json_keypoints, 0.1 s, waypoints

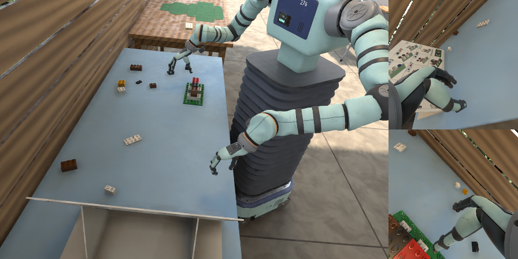R 390 -295 851, -3 13 -99, 92 -40 -8, 81, tips 13 -10 103, 18 87 105, 3 87 106. L 511 300 831, 0 0 -100, -99 17 0, 41, tips 12 -12 104, 18 -66 105, 3 -66 106. Base. Camera 885 720 1448, -39 -66 -65, -89 45 9
{"right": {"points": [394.1, -311.1, 970.4, 344.4, -275.6, 855.5, 436.5, -315.4, 847.5], "thumb": [12.9, -9.6, 103.5], "index": [17.9, 86.8, 105.0], "middle": [3.3, 86.5, 105.7]}, "left": {"points": [510.8, 300.2, 950.9, 480.4, 305.0, 830.9, 540.8, 294.6, 830.8], "thumb": [12.3, -12.4, 104.3], "index": [17.8, -66.5, 105.3], "middle": [3.0, -66.1, 105.6]}, "base": [0.0, 0.0, 0.000]}

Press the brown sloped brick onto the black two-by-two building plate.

{"right": {"points": [396.0, -311.8, 970.1, 347.7, -277.0, 855.1, 436.9, -315.6, 847.3], "thumb": [12.9, -1.6, 104.5], "index": [17.9, 82.8, 105.0], "middle": [3.3, 81.5, 104.7]}, "left": {"points": [510.4, 300.7, 951.2, 479.6, 305.6, 831.2, 540.7, 295.0, 831.1], "thumb": [12.2, -12.0, 104.3], "index": [17.3, -66.3, 105.3], "middle": [3.0, -66.0, 105.6]}, "base": [0.0, -0.2, 0.000]}
